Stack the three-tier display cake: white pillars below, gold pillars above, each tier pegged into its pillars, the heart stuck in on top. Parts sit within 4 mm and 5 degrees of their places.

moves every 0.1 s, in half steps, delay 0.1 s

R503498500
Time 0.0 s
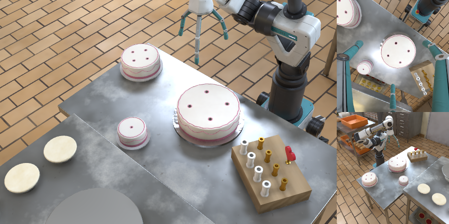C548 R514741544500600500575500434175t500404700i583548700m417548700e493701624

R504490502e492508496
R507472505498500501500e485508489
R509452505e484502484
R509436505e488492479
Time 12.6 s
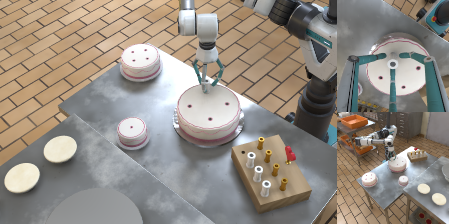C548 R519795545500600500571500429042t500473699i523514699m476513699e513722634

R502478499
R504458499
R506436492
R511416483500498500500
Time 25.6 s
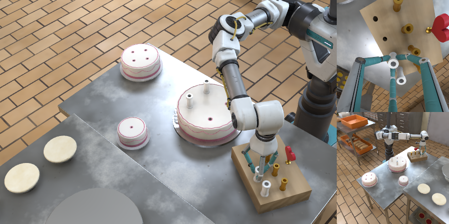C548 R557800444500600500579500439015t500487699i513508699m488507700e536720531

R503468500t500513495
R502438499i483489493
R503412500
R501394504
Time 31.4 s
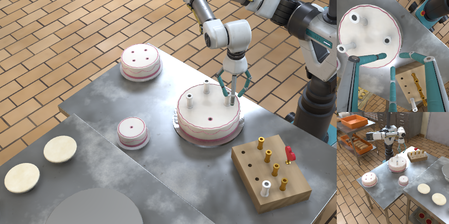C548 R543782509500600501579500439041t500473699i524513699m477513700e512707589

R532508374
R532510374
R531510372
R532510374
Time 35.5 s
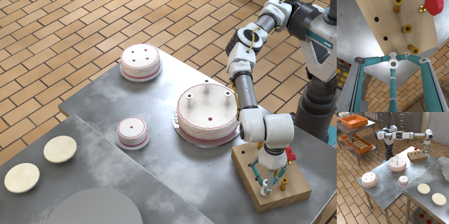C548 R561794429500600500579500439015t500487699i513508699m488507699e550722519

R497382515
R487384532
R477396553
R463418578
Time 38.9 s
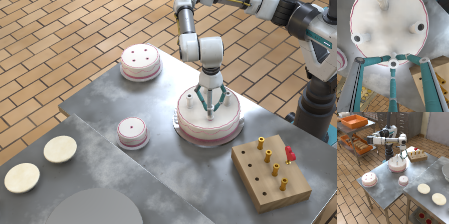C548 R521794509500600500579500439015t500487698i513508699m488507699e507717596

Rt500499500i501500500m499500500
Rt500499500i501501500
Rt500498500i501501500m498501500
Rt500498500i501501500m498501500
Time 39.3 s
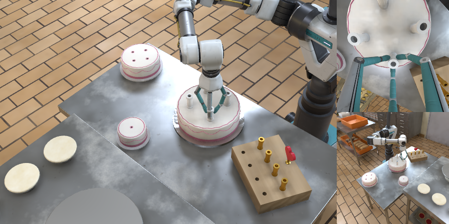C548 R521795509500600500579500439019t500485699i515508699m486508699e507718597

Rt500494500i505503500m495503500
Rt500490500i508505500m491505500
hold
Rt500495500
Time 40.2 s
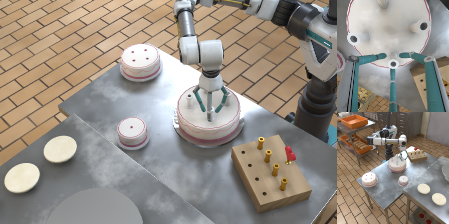C548 R521795508500600500579500439041t500473699i524514699m477513699e507718596

hold
R503494500
R503488500
R503470500
R501450502
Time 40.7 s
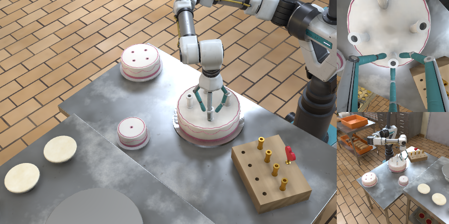C548 R521793508500600500579500439041t500473699i524514699m477513699e507717596

R495430509
R487422524e510474531
R467426551e509478558
R448436578t500496500i503502500m497502500
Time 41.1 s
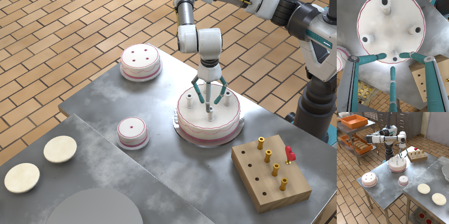C548 R518782512500600500579500439041t500473699i524514699m477513699e509713601

R435452597t500490500i508505500m492505500
R427468606t500486500i512507500m488507500
R425484607t500484500i514508500m486508500
R427496609t500484500i515508500m485508500
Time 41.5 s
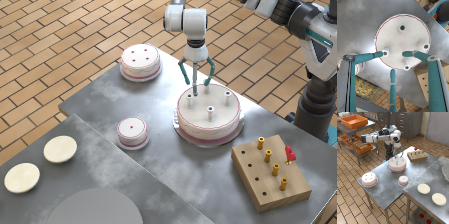C548 R505775529500600499579499439071t500457699i536521699m464521699e510715618

R427508609t500484500i515509500m485509500
R425516607t500484501i515509500m485509500e521532590
R425522607t500484501i515509500m485509500e521534581
R425526607t500484500i515508500m485508500
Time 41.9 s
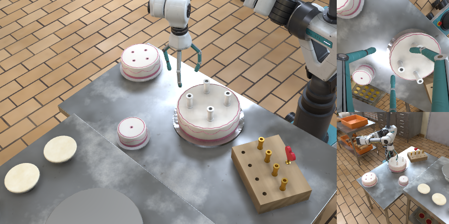C548 R492778548500600499579499439117t500435700i556533700m444532700e513721633

R427530606t500484500i514508500m485508500
R427534606t500484500i514508500m486508500
R428536605t500484500i514508500m486508500
R428538605t500486500i513507500m487507500
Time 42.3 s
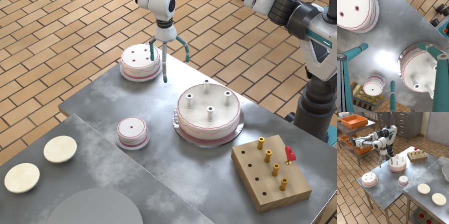C548 R479784566501600500579499439163t500412700i576544700m424544700e517728645

R430540603
R428540605i503502500e520530543
R430540603e521522537
R430540603
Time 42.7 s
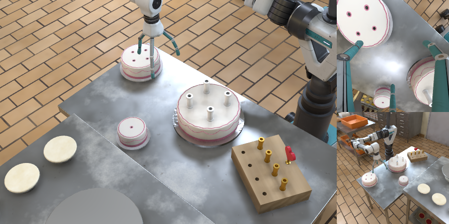C548 R466791584501600500579499439175t500404700i584548700m416548700e521733653

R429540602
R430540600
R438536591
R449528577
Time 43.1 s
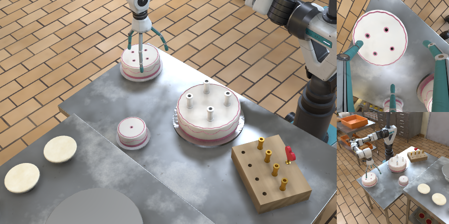C548 R453799601501600500579499439175t500404700i584548700m416548700e523737657

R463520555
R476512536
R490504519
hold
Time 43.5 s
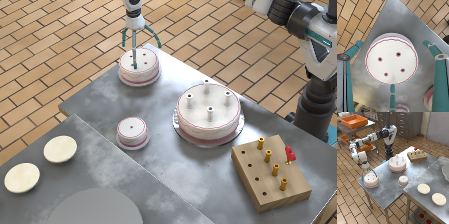C548 R448802609501600500579499439175t500404700i584548700m416548700e523738657

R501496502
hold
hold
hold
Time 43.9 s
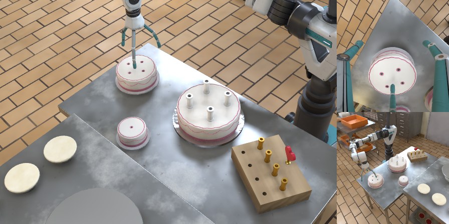C548 R448802609500600500579500439175t500404700i584548700m416548700e524738657

hold
R501498483
R499498467
R494496443
R492496428
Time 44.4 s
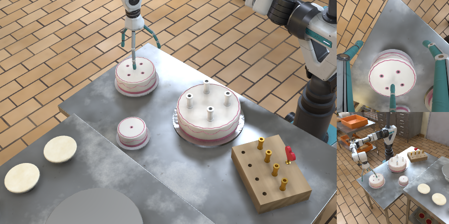C548 R447802606500600500579500439175t500404700i584548700m416548700e522737655

R492496426e469482450
R493498433e475482455
R496496451
R499496467
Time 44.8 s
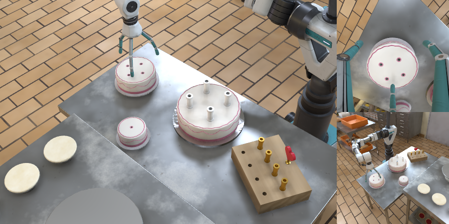C548 R445802594500600500579500439175t500404700i584548700m416548700e517734647

R501498483
R501498492
hold
hold
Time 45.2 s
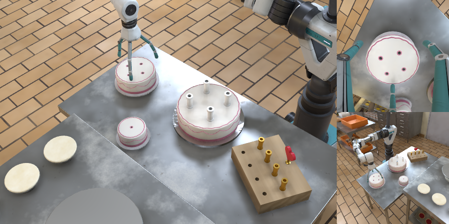C548 R445802591500600500579500439175t500404700i584548700m416548700e516733646

R503496500
hold
R502496493
R502496480
R500496472
R500496472
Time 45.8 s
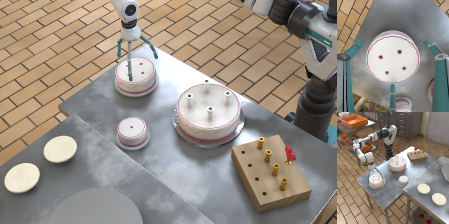C548 R444802589500600500579500439175t500404700i584548700m416548700e515733644

R500496479
hold
hold
hold
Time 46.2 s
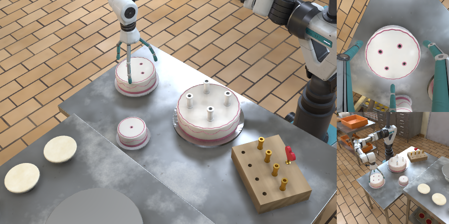C548 R444802586500600500579500439175t500404700i584548700m416548700e515733642

hold
R503510500
R503522500
R503536500
R503540500
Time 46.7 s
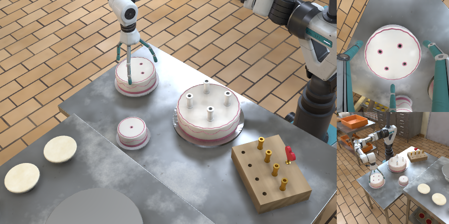C548 R444804586500600500579500439175t500404700i584548700m416548700e514734642

R503534500
R503524500t500503500i497498500m503499500
R504512499t500503500i492496500m508496500
Rt500501500i494496500m510495499
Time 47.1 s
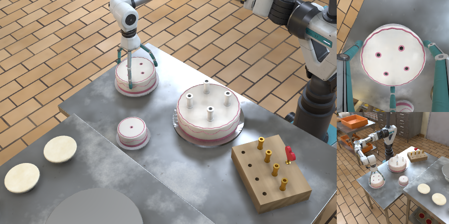C548 R444810586500600500579500439175t500404699i582547699m418547700e514735642

Rt500506502i494497503m504498502
Rt500518505i481490507m516491507
Rt500529506i467481508m530483508
Rt500531506i464478507m535480507
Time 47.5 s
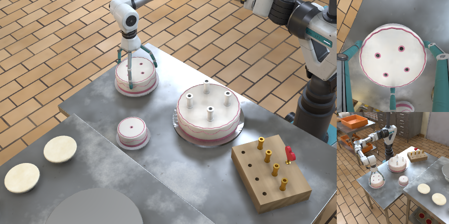C548 R444811586500600500579500439174t500405699i580547700m420546700e514735642

R503500497t500529506i464477507m536479507
Ri464476507m535478507
R504488499500498500500t500527506
R507466496
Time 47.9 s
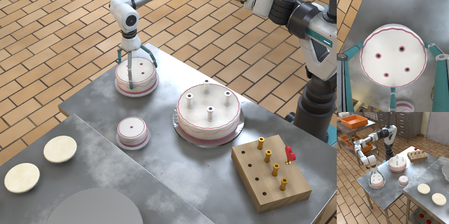C548 R444811586500600500579500439172t500408700i580547700m421547700e514735642

R521438485500494500500
R545410467498490501500
R570394449500484500500
R582394439500480500500e504466499
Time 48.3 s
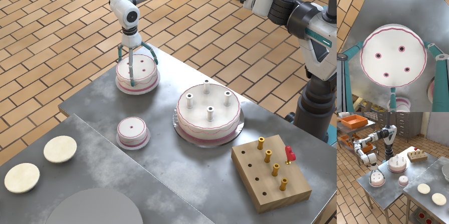C548 R448801583500600500582500442172t500408700i580547700m421546700e515732644

R588398434500476500500
R590402433500474500500
R593406430500474500500
R594410429502472499500
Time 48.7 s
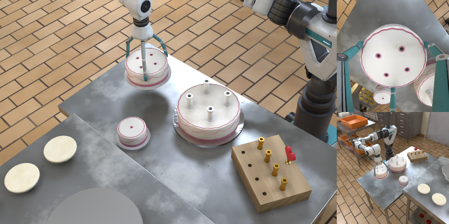C548 R462785572499600500589501454172t500408700i580547700m421546700e516727642

R599420428502472499500
R602428422500470497500e493466467
R606440421499470498500e493466464
R611452417499470498500e493468464
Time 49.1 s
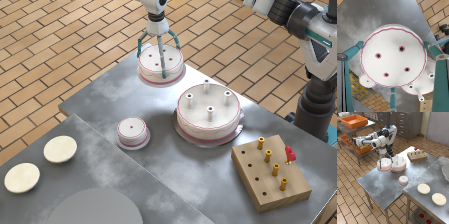C548 R479772559499600500595501470172t500408700i580547700m421546700e515720637

R612468416500472500500e491472458
R614484415500472500500
R614498415500474500500
R614508415499476498500
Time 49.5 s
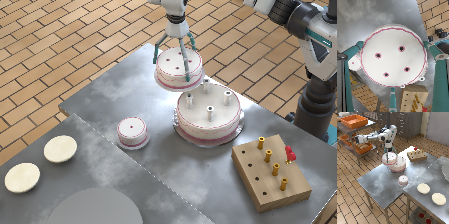C548 R498768545499600500599501487172t500408700i580547700m421546700e513715628

R608512420500480497500
R596512427499484498500i465475507e491482440
R577508443499488498500
R555506459499492498500
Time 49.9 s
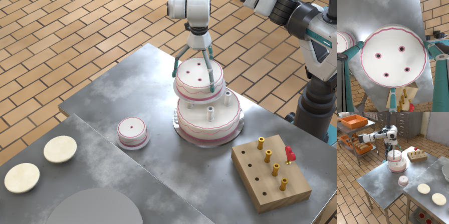C548 R513770533500600500600501497172t500408700i580547700m421546700e511713620

R535500476
hold
hold
hold
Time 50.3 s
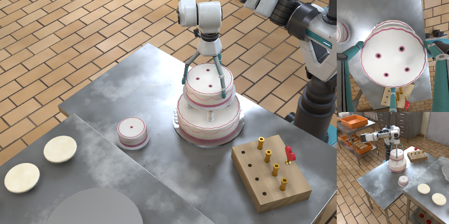C548 R520772527500600500600500501172t500408700i580547700m421546700e511711615

hold
R500506500
R498514501500502503500i465476507m534477507
R498522501
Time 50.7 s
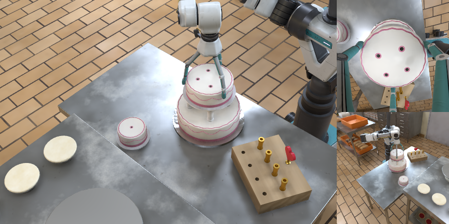C548 R520773527500600500600500501172t500408700i580547700m421546700e511712615

R502520499
hold
hold
R503500500
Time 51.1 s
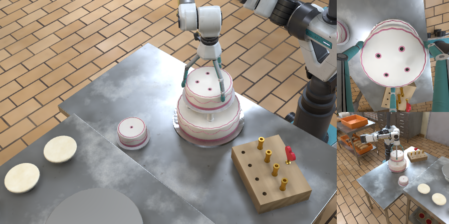C548 R520776527500600500600500500172t500407700i580547700m421546700e510713615

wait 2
R503502500t500514504i483488505m517488505
R503500500t500499500i500500501m500500501
R503498500i501500500m499500500
R503492500t500499500i501500500m499500500
R503474500
R504450499
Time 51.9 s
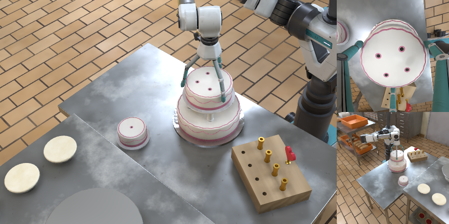C548 R520775527499600500600501500175t500405699i583548699m418548700e510713615

R509416492m502500501
R517394483t500503500i497498500m499500500e516452476
R534392463t500509500i493496500
R556408442t500512500i490494500
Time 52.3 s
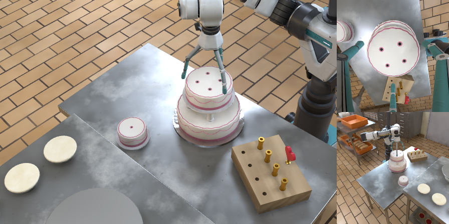C548 R522760525499600500600501500171t500410699i578545700m418547700e513706611

R573446423t500512500i490494500m499501499
R582484411t500512500i490494500
R583522406t500512500i490494500
R585546408t500512500i490494500e508494404
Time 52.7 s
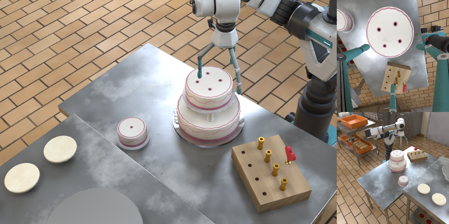C548 R534754511499600500600501500149t500427700i564537700m417548699e515699595

R582562411t500512500i490494500e508502410
R580570415499500498500t500512500i490494500
R577578417t500512500i490494500
R574580417t500512500i490494500
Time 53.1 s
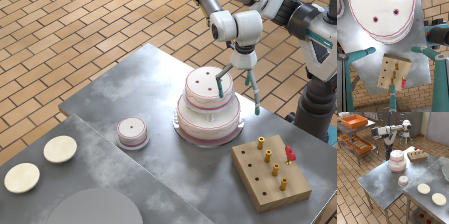C548 R548766496499600500600501500128t500443700i551529700m417548699e517700578

R574582420t500512500i490494500
R572580421t500512500i490494500
R564574430t500512500i490494500
R553566445t500512500i490494500
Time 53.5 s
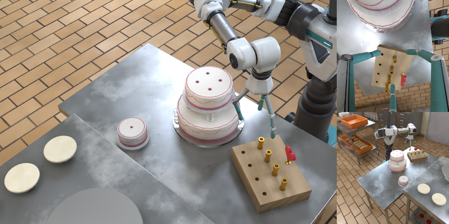C548 R560780482500600500600500500107t500460700i538522700m417548699e521704562

R534552463t500512500i489494500
R522538479t500512500i489494500
R511520491t500505500i489494500
R506508498t500505500i495497500
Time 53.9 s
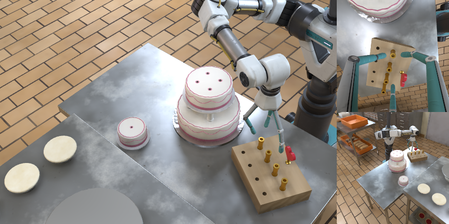C548 R564788477500600500600500500087t500474700i524514700m417548699e522707555

Ri495497500
Rt500506498i493496498m509494503
Rt500501500i498499500m502498500
Rm505497499
